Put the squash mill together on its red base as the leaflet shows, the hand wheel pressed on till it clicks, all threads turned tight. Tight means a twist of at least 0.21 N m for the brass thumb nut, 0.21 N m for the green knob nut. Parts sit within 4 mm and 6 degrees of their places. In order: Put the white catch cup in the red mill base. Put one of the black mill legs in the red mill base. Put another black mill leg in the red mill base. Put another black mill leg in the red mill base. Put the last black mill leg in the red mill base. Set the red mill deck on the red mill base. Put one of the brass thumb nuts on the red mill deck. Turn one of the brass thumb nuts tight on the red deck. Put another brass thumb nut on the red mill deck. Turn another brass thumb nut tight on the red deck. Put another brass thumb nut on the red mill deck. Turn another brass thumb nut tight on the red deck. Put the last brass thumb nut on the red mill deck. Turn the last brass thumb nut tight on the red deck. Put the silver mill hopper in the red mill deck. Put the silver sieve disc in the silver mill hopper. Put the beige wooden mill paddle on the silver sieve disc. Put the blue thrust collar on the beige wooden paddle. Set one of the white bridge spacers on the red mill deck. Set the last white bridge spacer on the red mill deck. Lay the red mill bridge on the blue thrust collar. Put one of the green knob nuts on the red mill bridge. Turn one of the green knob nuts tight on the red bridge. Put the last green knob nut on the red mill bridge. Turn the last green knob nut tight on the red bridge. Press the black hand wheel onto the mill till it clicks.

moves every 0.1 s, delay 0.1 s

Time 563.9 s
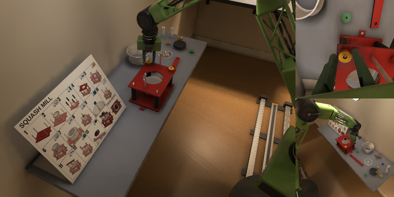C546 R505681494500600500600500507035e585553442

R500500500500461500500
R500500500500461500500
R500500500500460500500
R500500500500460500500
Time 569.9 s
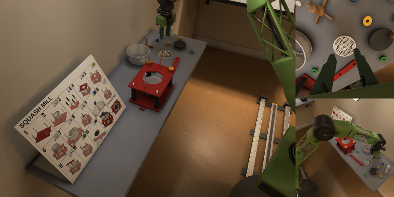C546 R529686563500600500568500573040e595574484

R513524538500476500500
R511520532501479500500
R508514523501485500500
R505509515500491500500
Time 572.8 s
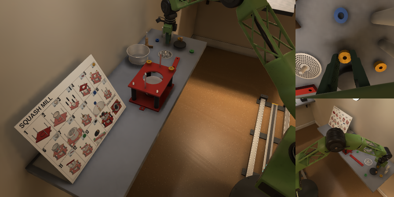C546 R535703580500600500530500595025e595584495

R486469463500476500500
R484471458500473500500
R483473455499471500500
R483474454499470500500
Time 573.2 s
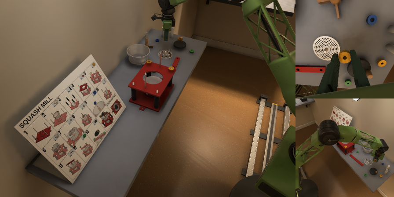C546 R529690563500600501493499600025e593572481

R483474455500471500500
R482474454500471500500
R483476454500470500500
R482478454499469500500
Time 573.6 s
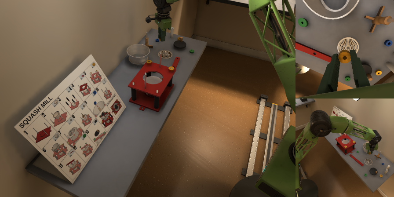C546 R521678543499600501450499586025e593562466

R482479452499469500500
R482480451500469500500
R482482451500469500500
R481485451500468500500
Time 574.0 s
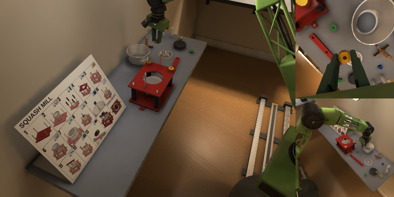C546 R513669522499600500416499554025e592554452

R481488450499467500500
R481489449499467500500
R480493450500467500500
R481495449500467500500
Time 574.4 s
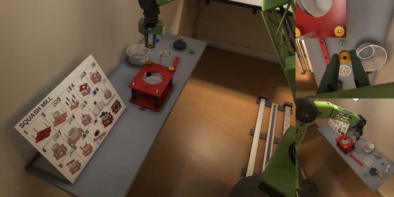C546 R505664500499600500400499506025e590549440

R481498449500467500500
R481499449500467500500
R480500449499467500500
R480501450499467500500
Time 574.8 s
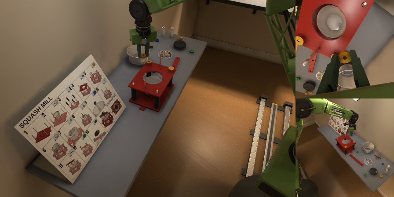C546 R496664477500600500410500457025e586547428

R482503454500470500500
R485505460500474500500
R490508472499482500500
R494509484499490500500
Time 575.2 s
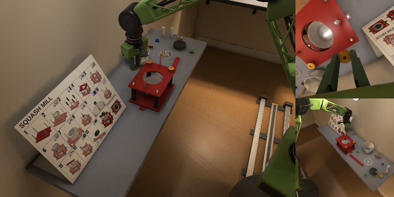C546 R489665458500600500436500423025e582547420

R497506494500496500500
hold
hold
hold
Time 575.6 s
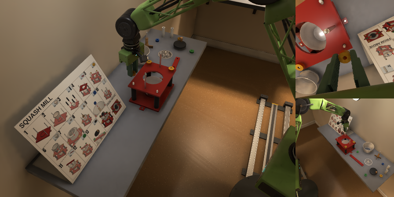C546 R487668456500600500441500419025e581548419

hold
R501508500
R501516500
R500522500500500501500
R501523500
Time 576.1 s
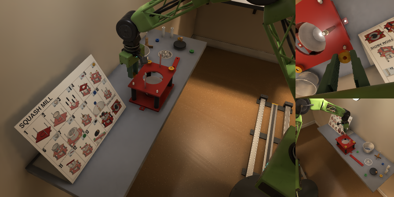C546 R487672456500600500441500419025e579549420

R501518500
R500513500
R500508500
R500507500
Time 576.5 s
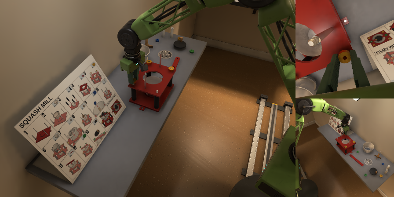C546 R488679456499600500441499419025e577551421

R500505500
hold
hold
R500501500500517500500
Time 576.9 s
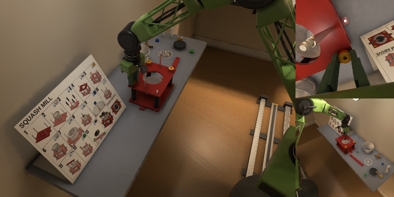C546 R488681456499600500441499419025e576551421

R500501500500534500500
R500501500500540500500
R501501500500540500500
R501501500500540500500
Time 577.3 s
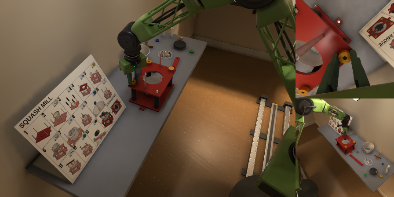C546 R488681456499600500410499455025e576551421

R501501500500541500500
R501501500500541500500
R501501500500541500500
R501501500500541500500
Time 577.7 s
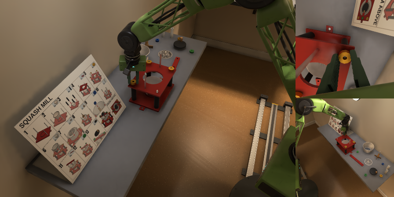C546 R487681456499600500401499515025e576551421

R501501500500541500500
R501501500500541500500
R502501500500541500500
R502501500500541500500
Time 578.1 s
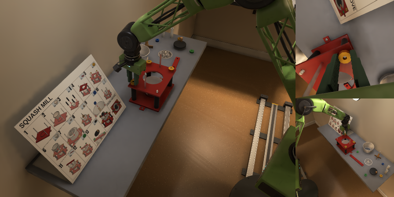C546 R487681456500600501428499569025e576552421

R502501500500541500500
R502501500500541500500
R502501500500540500500
R502501500500540500500
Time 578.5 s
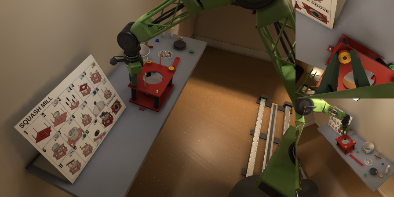C546 R487681456500600501480499598025e576552421

R502500500500541500500
R502500500500541500500
R502500499500541500500
R502500499500541500500
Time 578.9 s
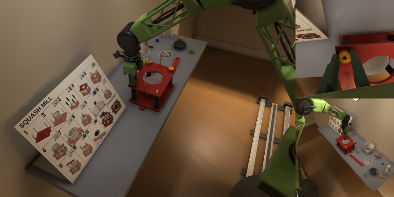C546 R487681456500600501540499592025e576552421

R502500499499541500500
R502500499499541500500
R502500499499541500500
R502500499499541500500
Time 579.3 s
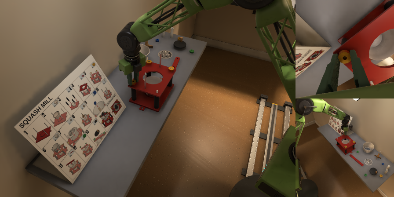C546 R487681456500600501586499552025e576552421

R502500499500540500500
R502500499500540500500
R502500499499541500500
R501500499499541500500
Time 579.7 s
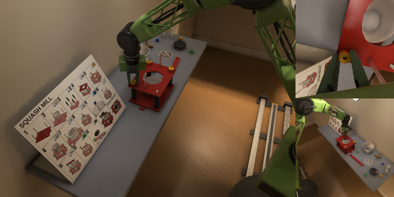C546 R488681456500600500600500494025e576552421

R501500499500541500500
R501500499500541500500
R501500499499541500500
R501500499500541500500
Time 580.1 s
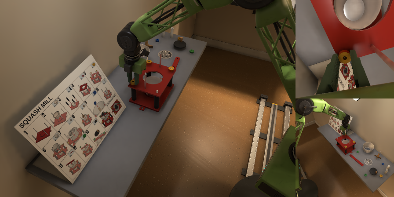C546 R488681456500600500578500437025e576552421

R501500499500541500500
R501500499499541500500
R501500499500541500500
R500500499500541500500
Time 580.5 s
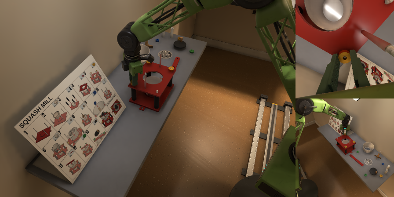C546 R488681456500600500528500404025e576552421

R500500499499535500500
R500500499500520500500
hold
hold
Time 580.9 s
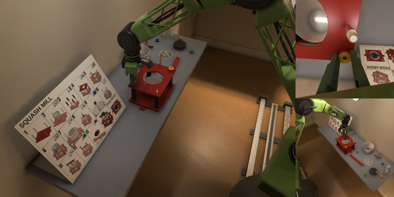C546 R488681456500600500487500401025e576552421

R500500500500500500510
R500500500500496500500
R500500500500481500500
R500500500500467500500
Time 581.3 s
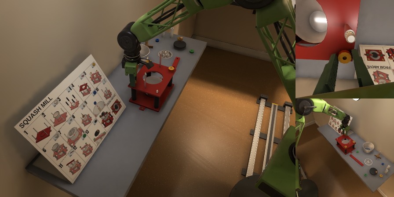C546 R488681456500600500493500400035e576552421

R500500500500461500500
R500500500500460500500
R500500500500460500500
R500500500500459500500
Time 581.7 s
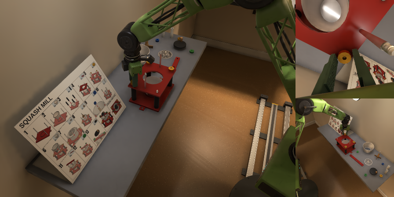C546 R488681456500600500550500413035e576552421

R500500500500459500500
R500499500500460500500
R500499500500460500500
R500500500500460500500
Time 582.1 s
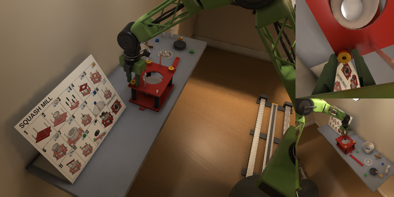C546 R488681456500600500591500458035e576552421

R500500500500460500500
R500500500500460500500
R500500500500459500500
R500500500500459500500
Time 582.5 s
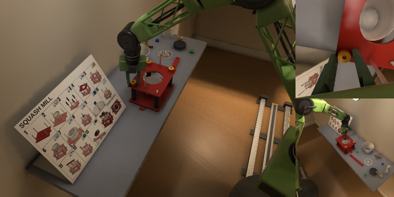C546 R488681456500600500598500518035e576552421

R500500500500460500500
R500500500500460500500
R499500501500460500500
R500500501500460500500
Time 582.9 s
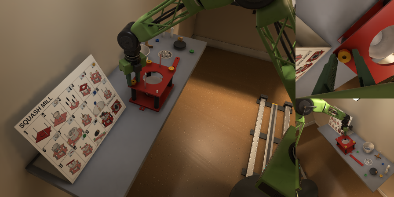C546 R488681456500600500570500572035e576552421

R500500500500460500500
R500499500500459500500
R500499500500459500500
R500500500500460500500
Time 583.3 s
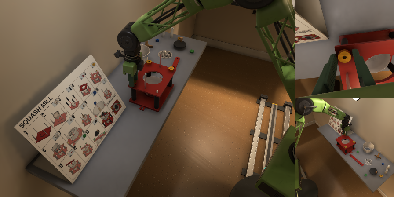C546 R488681456500600500515500599035e576552421

R500500500500460500500
R500500500500460500500
R500500500501460500500
R500500500501460500500
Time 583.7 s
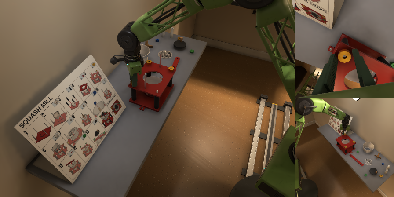C546 R488681456500600500455500590035e576552421

R500500500500460500500
R500500500500459500500
R500500500500459500500
R500499500500460500500
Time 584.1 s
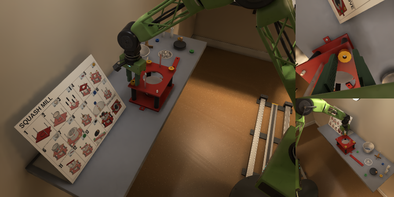C546 R488681456500600500412499547035e576551421

R500500500500460500500
R500500500500460500500
R500500500500460500500
R500500500500460500500
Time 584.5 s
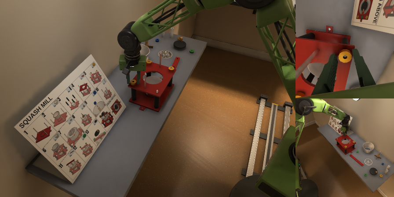C546 R488681456500600500401500488035e576551421

R500500500500459500500
R500500500500467500500
hold
R500500500500497500465
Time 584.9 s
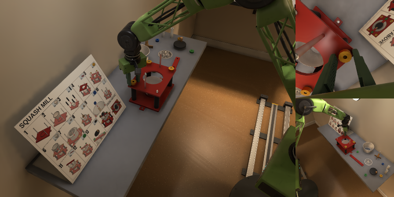C546 R488681456500600500420500440035e576552421

R500500500500501500500
R500500500500509500500
R500500500500524500500
R500500500500536500500
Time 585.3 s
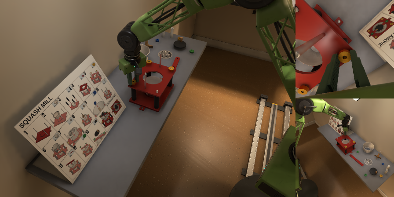C546 R487681456500600500414500448025e576552421

R500500500500540500500
R500499500500541500500
R500499500500541500500
R500499500500540500500
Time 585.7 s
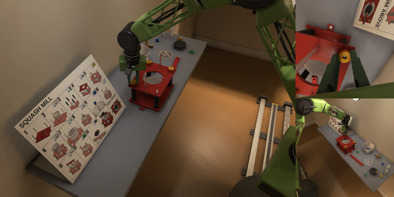C546 R487681456500600500400500506025e576552421

R500499500500540500500
R501499500500541500500
R501499500500541500500
R501499500500540500500
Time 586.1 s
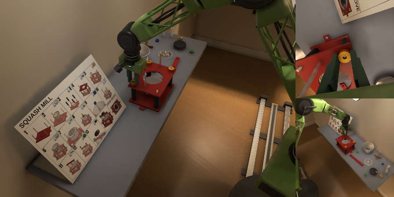C546 R487681456500600500422499563025e576552421

R501499500500540500500
R501499500500540500500
R501499500500540500500
R501499500500541500500
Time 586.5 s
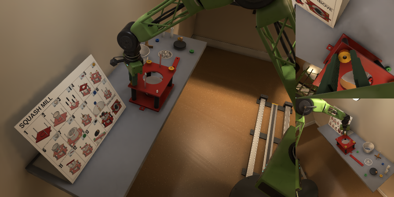C546 R487681456500600500472500596025e576552421

R501499500500541500500
R501499500500540500500
R501499500500540500500
R501499500500540500500
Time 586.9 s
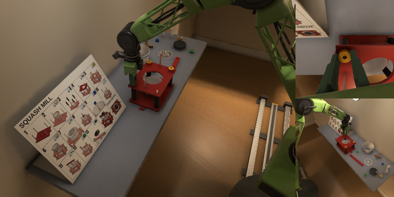C546 R487681456500600500533500594025e576552421

R501499500500540500500
R501499500500541500500
R501499500500541500500
R501499500500540500500
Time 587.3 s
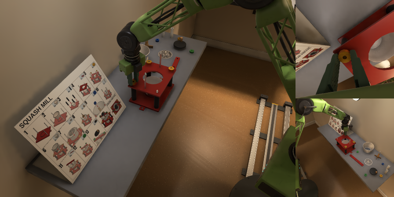C546 R487681456500600500582500558025e576552421

R501499500500540500500
R501499500500541500500
R501499500500541500500
R501499500500540500500
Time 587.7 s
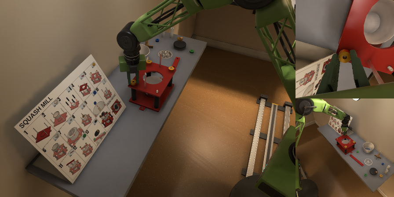C546 R488681456500600500600500500025e576552421

R500499500500540500500
R500499500500540500500
R500499500500541500500
R500499500500541500500
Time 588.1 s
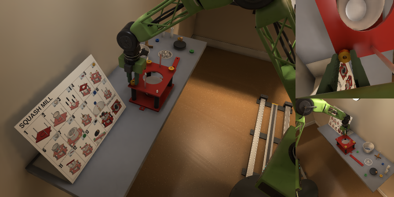C546 R488681456500600500582499443025e576552421

R500499500500540500500
R500499500500540500500
R500499500500540500500
R500499500500540500500
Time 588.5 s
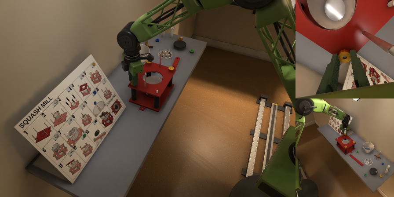C546 R488681456500600500534500406025e576552421

R500499500500540500500
R500499500500527500500
R500499500500510500500
hold
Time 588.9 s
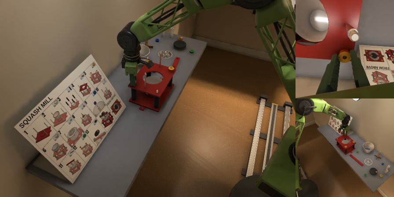C546 R488681456500600500488500401025e576552421

hold
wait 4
R500498500500500500510
R500498500500496500500
R500499500500482500500
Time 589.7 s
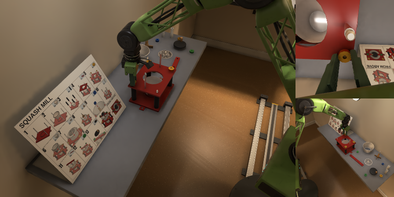C546 R488680456500600500490500401035e576552421

R500501500500467500500
R500501500500460500500
R501500500500460500500
R500500500500460500500
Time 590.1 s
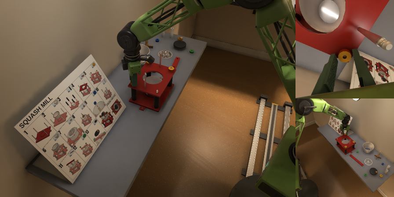C546 R488681456500600500543500410035e576552421

R500500500500459500500
R500500500500459500500
R500500500500460500500
R500500500500460500500
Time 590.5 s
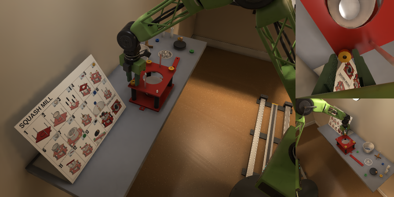C546 R488681456500600500587500452035e576552421

R500500500500460500500
R500500500500460500500
R500500500500460500500
R500500500500460500500
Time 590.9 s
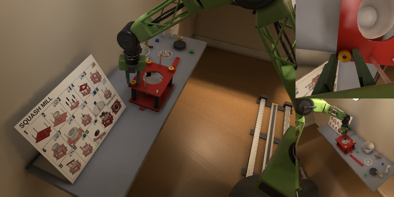C546 R488681456500600500599500511035e576552421

R500500500500459500500
R500500500500459500500
R500500500500460500500
R500500500500460500500
